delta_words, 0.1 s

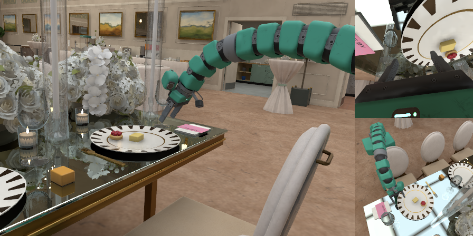R -19 249 1080, -44 87 22, -44 0 -90, 84. Camera 334, 2 23 97, 100 -7 0

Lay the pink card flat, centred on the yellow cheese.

R right 40 down 1 away 36 cw 3 tipright 1
